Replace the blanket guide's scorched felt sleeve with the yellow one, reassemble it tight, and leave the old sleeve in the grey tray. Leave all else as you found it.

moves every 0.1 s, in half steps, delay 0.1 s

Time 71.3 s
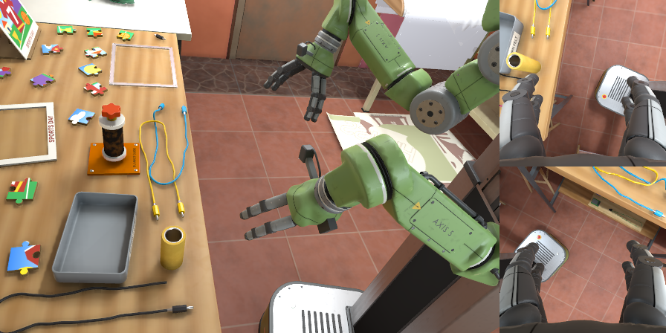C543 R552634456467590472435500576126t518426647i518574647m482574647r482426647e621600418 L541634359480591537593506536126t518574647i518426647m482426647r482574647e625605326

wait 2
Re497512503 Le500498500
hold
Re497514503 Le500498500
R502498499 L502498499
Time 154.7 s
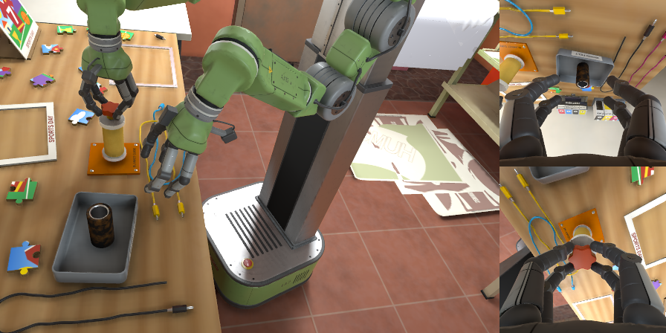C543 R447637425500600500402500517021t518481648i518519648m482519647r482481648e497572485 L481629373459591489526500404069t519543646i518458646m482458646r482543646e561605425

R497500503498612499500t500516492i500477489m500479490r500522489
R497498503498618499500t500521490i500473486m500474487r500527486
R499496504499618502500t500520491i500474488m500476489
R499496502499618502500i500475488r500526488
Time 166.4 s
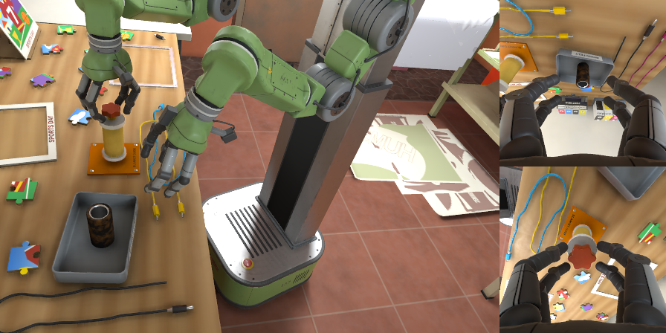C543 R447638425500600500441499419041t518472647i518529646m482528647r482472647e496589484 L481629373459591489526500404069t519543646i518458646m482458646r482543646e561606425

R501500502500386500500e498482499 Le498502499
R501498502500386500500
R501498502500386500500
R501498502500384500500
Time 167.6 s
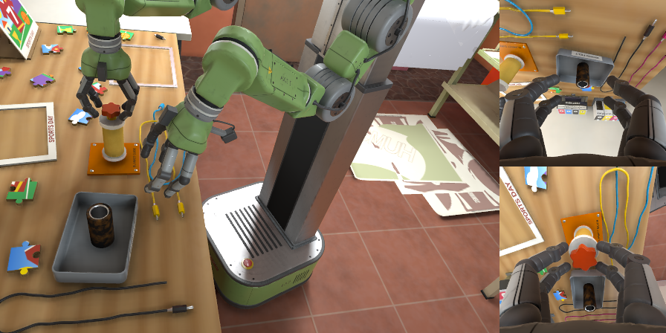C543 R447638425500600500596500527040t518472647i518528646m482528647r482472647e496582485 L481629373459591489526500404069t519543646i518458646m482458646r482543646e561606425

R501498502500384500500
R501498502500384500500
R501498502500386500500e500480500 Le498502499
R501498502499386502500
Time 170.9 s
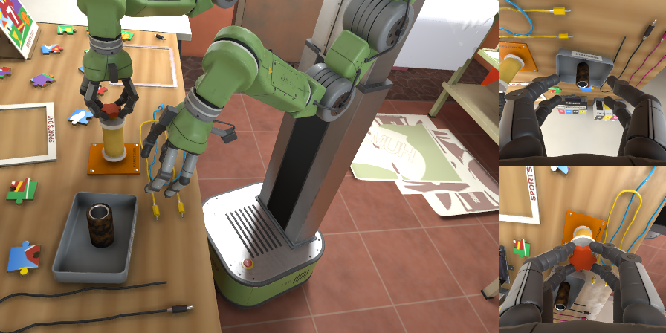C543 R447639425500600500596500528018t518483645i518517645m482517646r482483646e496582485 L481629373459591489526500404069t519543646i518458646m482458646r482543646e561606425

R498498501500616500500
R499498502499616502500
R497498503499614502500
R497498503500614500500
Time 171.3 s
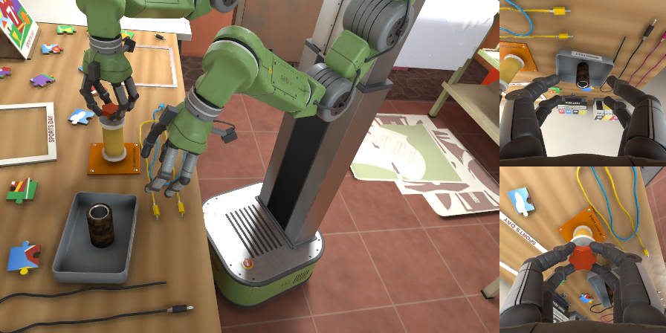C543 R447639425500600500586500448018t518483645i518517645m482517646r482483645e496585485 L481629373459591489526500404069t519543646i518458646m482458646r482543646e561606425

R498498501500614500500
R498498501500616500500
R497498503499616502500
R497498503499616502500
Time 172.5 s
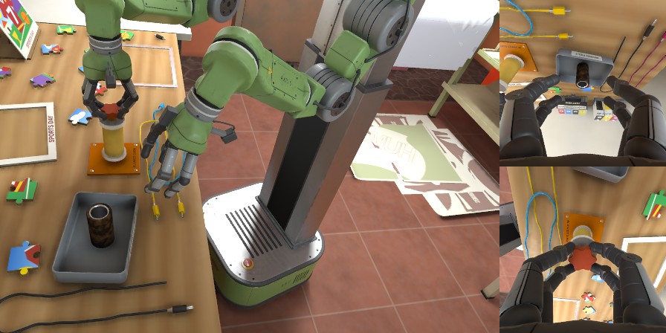C543 R447639425500600500403500475018t519483645i518517645m482517645r482483645e496590484 L481629373459591489526500404069t519543646i518458646m482458646r482543646e561606425

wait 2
Rt500509497i500488495m500487495r500513495
R499496504t500501500i500499500m500499500r500501500
Rt500499500i500501500m500501500r500499500
Rt500499500i500501500m500501500r500499500
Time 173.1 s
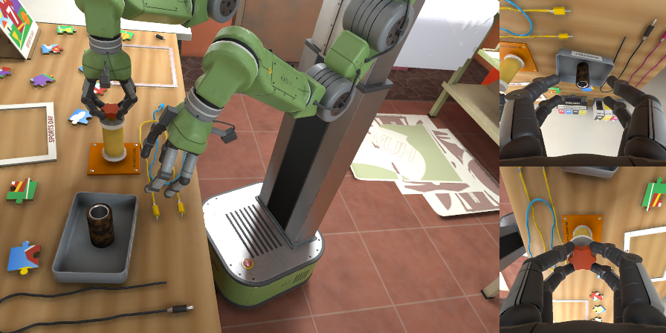C543 R447639425500600500403500477022t519480646i518519646m482518646r482480646e496590484 L481629373459591489526500404069t519543646i518458646m482458646r482543646e561606425

Rt500499500i500502500m500502500r500499500
R499498502500492500500t500498500i500503500m500503500r500499500
R501498502500456500500t500493499i500508500m500508500r500494499
R501498502500414500500t499491500i500507501r500492500
R501500502500392500500t500494501i500506501m500506501
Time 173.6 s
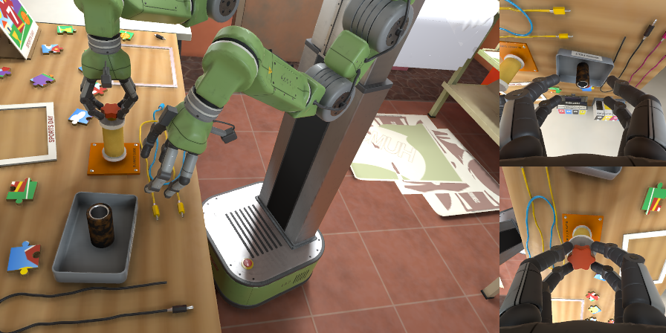C543 R447639425500600500409500458032t519475646i518523646m482523646r482476646e495589484 L481629373459591489526500404069t519543646i518458646m482458646r482543646e561606425

R501500502499388502500t500498501r500497501
R501500502499388502500t500501500
R503498503500388500500m500501500r500501500
R501498502500388500500r500501500e498482499 Le498502499
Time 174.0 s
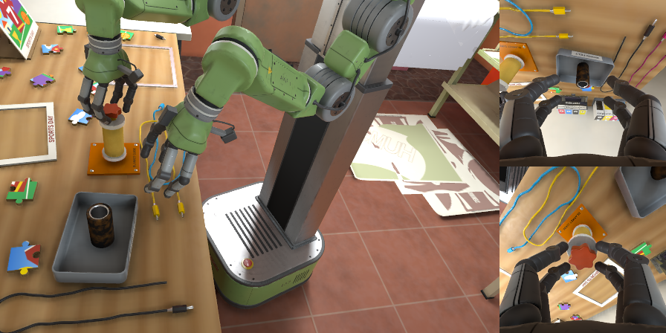C543 R447639425500600499478499403039t518472646i518527647m482527647r482471647e496588485 L481629374459591489526500404069t519543646i518458646m482458646r482543646e561606425

R501498502500388500500
R501498502500388500500
R501498502502390501500
R501498502500390500500
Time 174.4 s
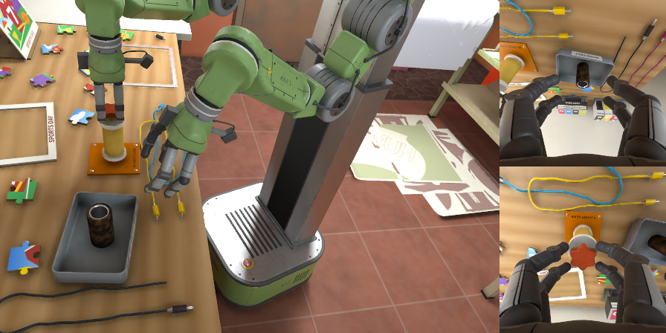C543 R447639425500600500546500411039t518472646i518527647m482528647r482472647e496585485 L481629373459591489526500404069t519543646i518458646m482458646r482543646e561606425

R501498502500388500500
R501500502500388500500
R501498502499388502500
R501498502499388502500
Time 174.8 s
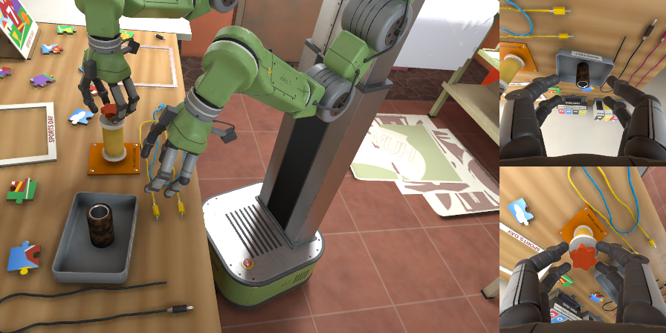C543 R447639425500600500596500471039t518472646i518527647m482528647r482472647e496583485 L481629373459591489526500404069t519543646i518458646m482458646r482543646e561606425

R501498502500386500500
R501498502500388500500
R499498502500388500500
R501500502500388500500
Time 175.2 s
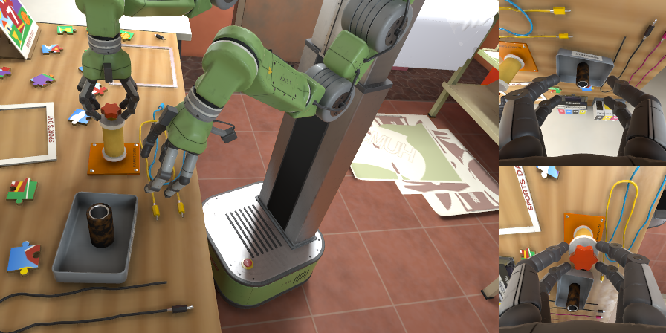C543 R447639425500600500587500549039t518472646i518527647m482528647r482472647e496581485 L481629373459591489526500404069t519543646i518458646m482458646r482543646e561606425

R501498502500388500500
R501498502499388502500e500480500 Le498502499
R501498502499388502500
R501500502500388500500 Le499490498
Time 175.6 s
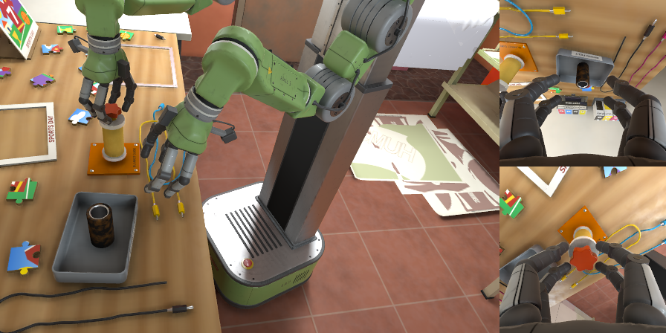C543 R447639425500600500525500597039t518472646i518527647m482528647r482472647e496578485 L481629373459591489526500404069t519543646i518458646m482458646r482543646e561606425

R501498502500386500500
R501498502500388500500
R501498502500396500500
R501498502500432500500
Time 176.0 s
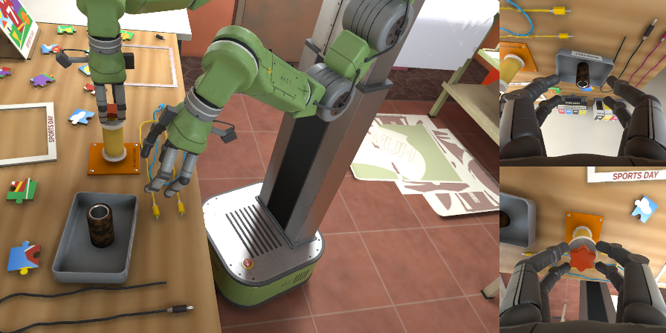C543 R447639425500600500448500585039t518472646i518527647m482528647r482472647e496575485 L481629373459591489526500404069t519543646i518458646m482458646r482543646e561606425

hold
hold
hold
R501498502500500500500t500505500i500494500m500494500r500506500
Rt500511500i500489500m500489500r500511500
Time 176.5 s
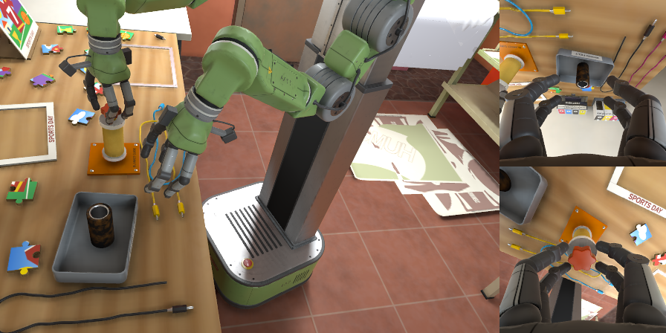C543 R447639425500600500431500573039t518472646i518527647m482528647r482472647e496574485 L481629373459591489526500404069t519543646i518458646m482458646r482543646e561606425

Rt500511500i500488500m500488500r500512500
R501498502t500501500i500497499m500497499r500503499
Rt500504498i500492497m500492497r500510496
R501498504498506499500t500510495i500484493m500483493r500518492
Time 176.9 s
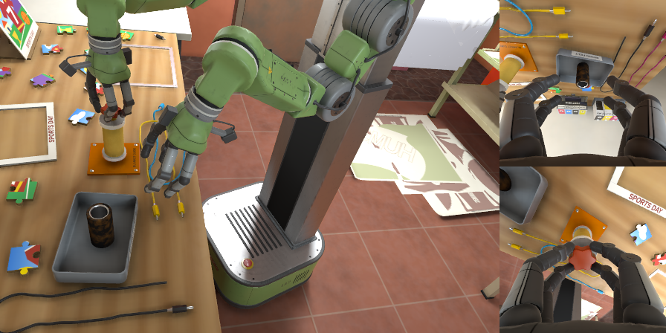C543 R447639425500600500431500573022t518480647i518519647m482519647r482480647e496574485 L481629373459591489526500404069t519543646i518458646m482458646r482543646e561606425

R501498502498542499500t500512495i500483492m500482492r500519492
R501498502500580500500t500508497i500488495m500487495r500515495
R501496502500602500500t500509497i500486495m500485494r500517494
R499496502500606500500t500511496i500484494m500483493r500519493
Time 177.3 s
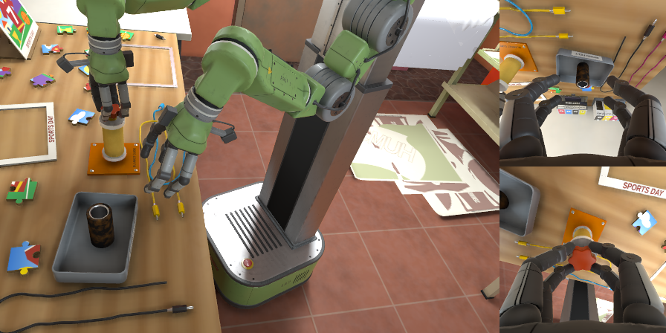C543 R447639425500600500463500593018t519482645i518516645m482517646r482481646e496576485 L481629374459591489526500404069t519543646i518458646m482458646r482543646e561606425

R499496502500606500500t500513495i500482492m500481492r500521491
R499496502500606500500
R499496502499606502500t500512495
R499496502500606500500
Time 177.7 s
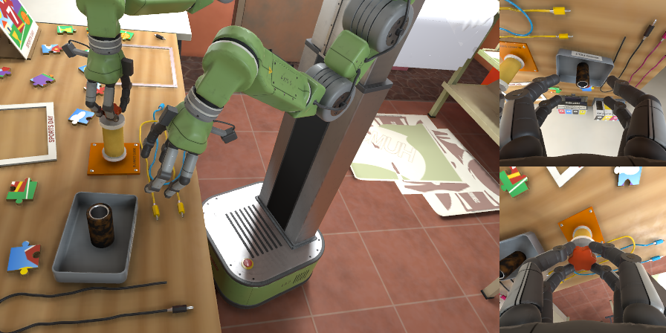C543 R447639425500600500546500589018t519483645i518516645m482517646r482482646e496580485 L481629373459591489526500404069t519543646i518458646m482458646r482543646e561606425

R499498502500606500500
R499498502500608500500
R499496502500606500500
R498498501500606500500
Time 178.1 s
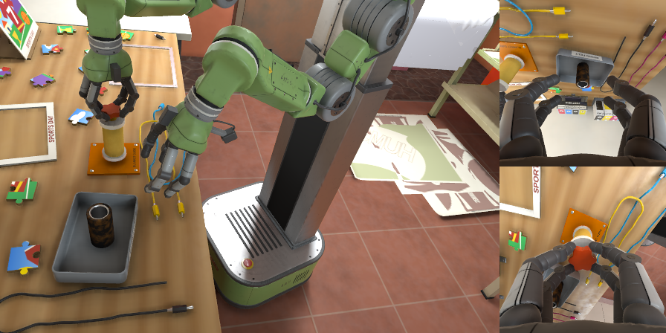C543 R448639425500600500591500541018t519483645i518516645m482517646r482482646e496582485 L481629373459591489526500404069t519543646i518458646m482458646r482543646e561606425

R498498501500608500500
R499498502499606502500
R499498502500606500500
R498498501500598500500
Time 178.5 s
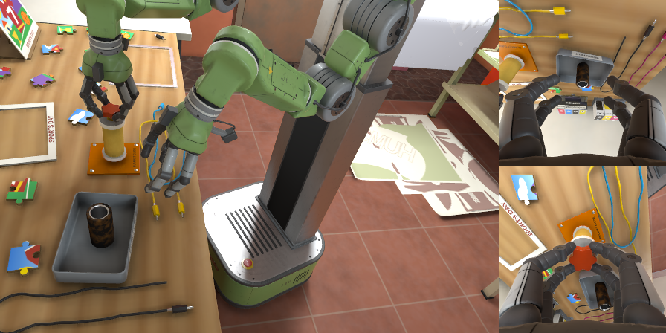C543 R448639425500600500594500467018t519483645i518517645m482517646r482482645e496585485 L481629373459591489526500404069t519543646i518458646m482458646r482543646e561606425

R498498501500564500500
R498496501499526502500
hold
hold
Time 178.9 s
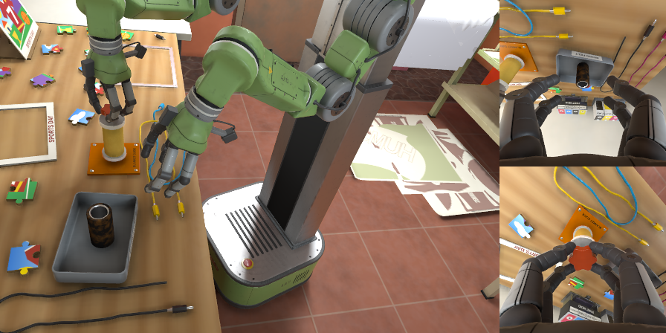C543 R448639425500600500575500434018t519483645i518517645m482517646r482482645e496585485 L481629373459591489526500404069t519543646i518458646m482458646r482543646e561606425

R497498503500544500500
R497498503500584500500
R497496503500568500500
R497496503500528500500
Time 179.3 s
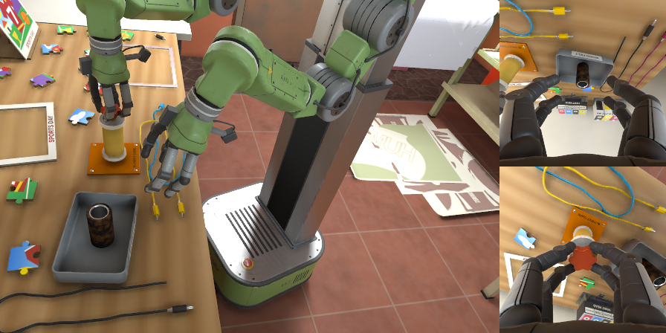C543 R448639425500600500544500410018t519483645i518517645m482517646r482482645e496586485 L481629373459591489526500404069t519543646i518458646m482458646r482543646e561606425

hold
hold
R497498503499544502500
R497498503499584502500t499511496i501480492m501480491r501520492
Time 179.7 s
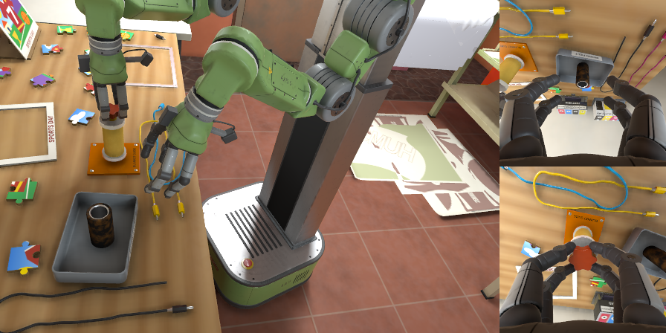C543 R448639425500600500539500408018t519483645i518517645m482517646r482482645e496587485 L481629373459591489526500404069t519543646i518458646m482458646r482543646e561606425

R497496503500568500500
R497496503500528500500
hold
hold
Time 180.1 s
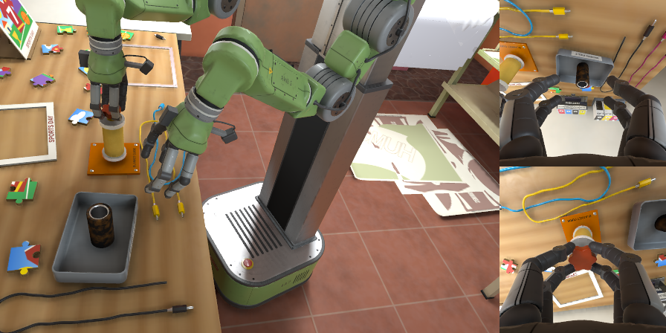C543 R448639425500600500502500400018t518482645i518516645m482517646r482482646e496587485 L481629373459591489526500404069t519543646i518458646m482458646r482543646e561606425

R497498503500546500500
R497498503500584500500
R497496503499568502500i501482492m501480491r501519492
R497498503499530502500i501484493m501479491
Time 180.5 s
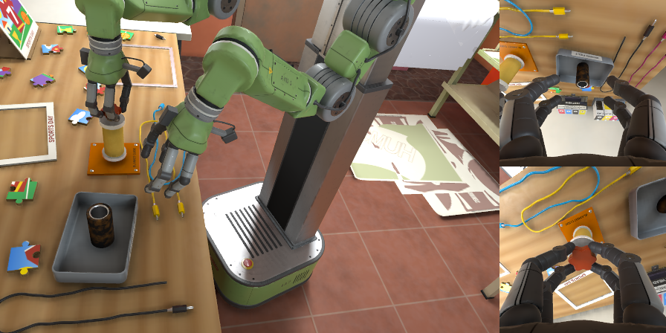C543 R448639425500600500467500406018t518480646i518514645m482519646r482484645e496588484 L481629373459591489526500404069t519543646i518458646m482458646r482543646e561606425

Rt501515494i501486494m501478491r501516493
hold
Rt501512496i500490496m500483494r500512496
R498496506t500504499i500496499m500494499r500504499
Rt500499500i500501500m500501500r500499500
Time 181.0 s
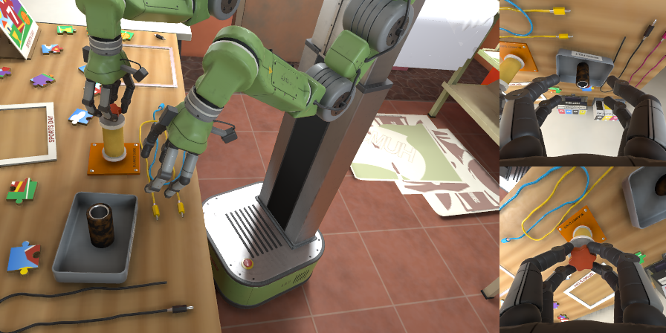C543 R448639425500600500463500407019t517479646i518515645m482520646r482484646e496588485 L481629373459591489526500404069t519543646i518458646m482458646r482543646e561606425

R497496503t500499500
Rt500498500i500502500m500501500r500498500
Rt500498500i500503500m500502500r500497500
R498492506t500495500i500509500m500506500r500491500
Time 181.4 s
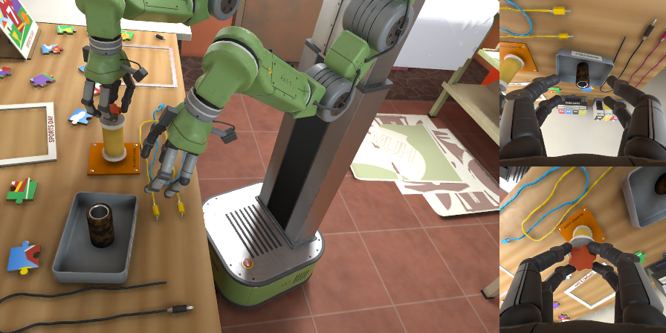C543 R448639425500600500462500408022t517477646i518515645m482522646r482483646e496588485 L481629373459591489526500404069t519543646i518458646m482458646r482543646e561606425

R498472506t501489500i500520500m500511500r500482500
R498452508t501489500i500525500m500512500r500479500
R499448525493500504500i500516500m500509500r500488500
R501452544485500510500i500505501r500496501
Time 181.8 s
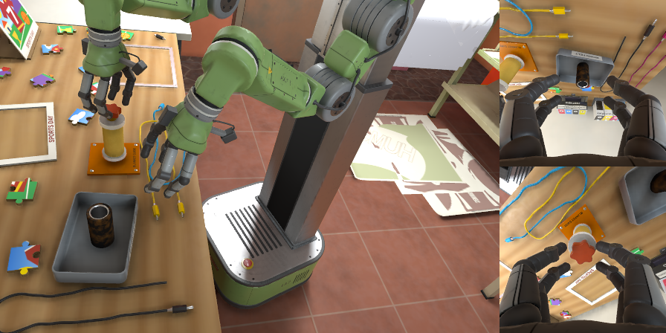C543 R447632426499600499461499408053t518466646i518535646m482532646r482465646e496587486 L481629373459591489526500404069t519543646i518458646m482458646r482543646e561606425

R499462566479500517500
R497468578475500522500i500498501
R497476578476500520500
R497480563481500518500i500499500
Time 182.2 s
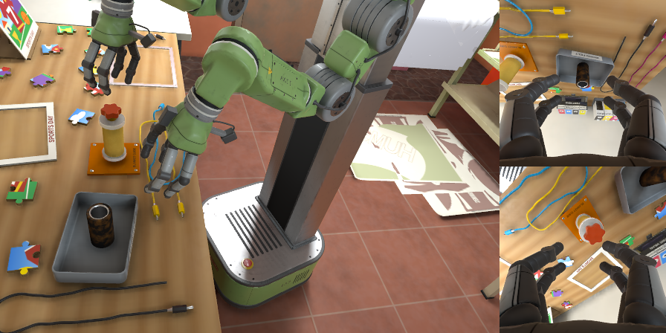C543 R446625439486597483462479410056t518464646i518537647m482535646r482464647e505596502 L481629374459591489526500404069t519543646i518458646m482458646r482543646e561606425

R498490537489500509500
hold
R500500500
hold
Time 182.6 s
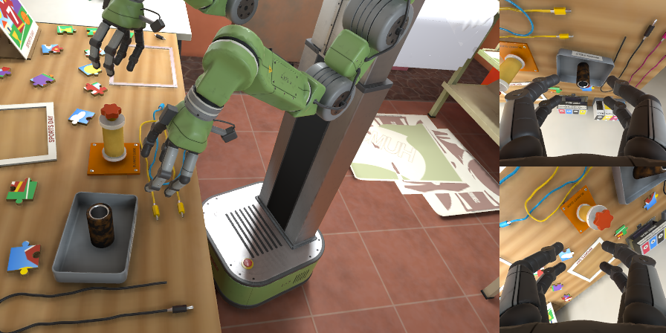C543 R445623445480595476464470412056t518464646i518536647m482535646r482464647e508599506 L481629374459591489526500404069t519543646i518458646m482458646r482543646e561606425

hold
hold
hold
R503500503
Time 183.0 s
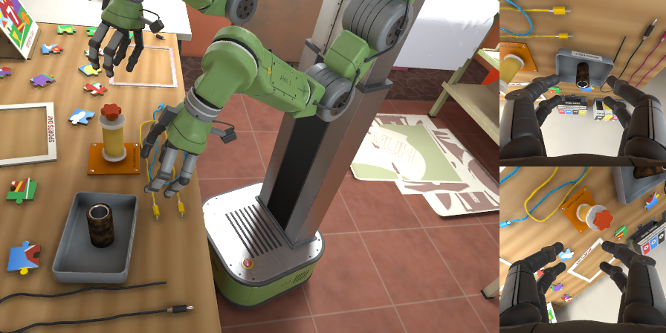C543 R445623445481595476464470412056t518464646i518536647m482535646r482464647e508599506 L481629374459591489526500404069t519543646i518458646m482458646r482543646e561606425

R503500503
hold
hold
hold
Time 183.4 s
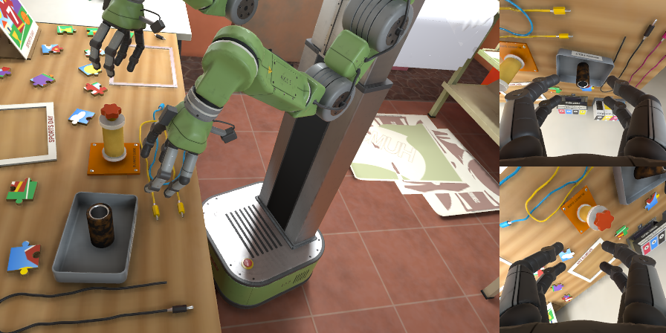C543 R445623445481595476464470412056t518464646i518536647m482535646r482464647e508599506 L481629374459591489526500404069t519543646i518458646m482458646r482543646e561606425

hold
hold
hold
hold
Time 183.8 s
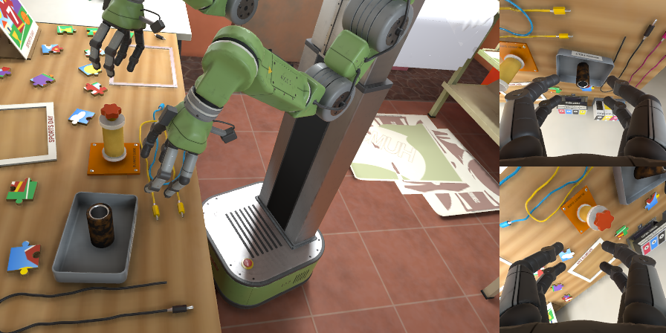C543 R446623445481595476464470412056t518464646i518536647m482535646r482464647e508599506 L481629374459591489526500404069t519543646i518458646m482458646r482543646e561606425

hold
hold
hold
hold
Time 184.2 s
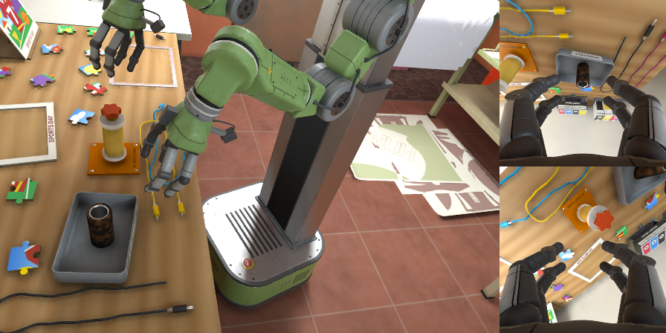C543 R446623445481595476464470412056t518464646i518536647m482535646r482464647e508599506 L481629374459591489526500404069t519543646i518458646m482458646r482543646e561606425

done
